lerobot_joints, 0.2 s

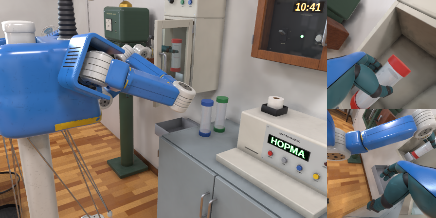R joints 64 23 -59 134 -136 98 -118, 350 99 1004, 0 0 -100, 73 69 -1, 75, tips 15 2 124, 21 91 125, 4 92 126. L joints 28 13 6 116 -5 -60 101, 695 252 1166, 88 -47 -9, -47 -88 1, 46, tips 15 -16 124, 21 -77 125, 4 -77 125. Torso joints 613. Base. Camera -177 -1089 1399, 48 80 -35, 86 -50 3
{"right_j1.pos": 63.9, "right_j2.pos": 22.9, "right_j3.pos": -58.8, "right_j4.pos": 133.7, "right_j5.pos": -135.9, "right_j6.pos": 97.8, "right_j7.pos": -117.5, "right_grip.pos": 78, "right_thumb_x.pos": 15.3, "right_thumb_y.pos": 1.8, "right_thumb_z.pos": 124.5, "right_index_x.pos": 21.4, "right_index_y.pos": 91.3, "right_index_z.pos": 125.2, "right_middle_x.pos": 3.6, "right_middle_y.pos": 91.7, "right_middle_z.pos": 125.6, "left_j1.pos": 28.1, "left_j2.pos": 13.4, "left_j3.pos": 5.6, "left_j4.pos": 115.5, "left_j5.pos": -5.4, "left_j6.pos": -59.6, "left_j7.pos": 101.4, "left_grip.pos": 48, "left_thumb_x.pos": 15.4, "left_thumb_y.pos": -16.3, "left_thumb_z.pos": 124.4, "left_index_x.pos": 21.0, "left_index_y.pos": -77.1, "left_index_z.pos": 125.4, "left_middle_x.pos": 3.7, "left_middle_y.pos": -77.3, "left_middle_z.pos": 125.3, "t1.pos": 612.8, "forward.pos": 0.0, "left.pos": 0.0, "turn_left.pos": 0.0}

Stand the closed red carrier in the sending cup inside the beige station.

{"right_j1.pos": 63.9, "right_j2.pos": 22.9, "right_j3.pos": -58.8, "right_j4.pos": 133.7, "right_j5.pos": -135.9, "right_j6.pos": 97.8, "right_j7.pos": -117.5, "right_grip.pos": 78, "right_thumb_x.pos": 15.4, "right_thumb_y.pos": 1.3, "right_thumb_z.pos": 124.5, "right_index_x.pos": 21.3, "right_index_y.pos": 91.4, "right_index_z.pos": 125.2, "right_middle_x.pos": 3.6, "right_middle_y.pos": 91.6, "right_middle_z.pos": 125.6, "left_j1.pos": 34.5, "left_j2.pos": 12.5, "left_j3.pos": 3.9, "left_j4.pos": 104.4, "left_j5.pos": -19.7, "left_j6.pos": -58.0, "left_j7.pos": 110.1, "left_grip.pos": 33, "left_thumb_x.pos": 18.5, "left_thumb_y.pos": -47.4, "left_thumb_z.pos": 116.3, "left_index_x.pos": 20.5, "left_index_y.pos": -57.1, "left_index_z.pos": 121.2, "left_middle_x.pos": 4.1, "left_middle_y.pos": -64.9, "left_middle_z.pos": 122.2, "t1.pos": 612.9, "forward.pos": 0.1, "left.pos": 0.0, "turn_left.pos": 0.0}
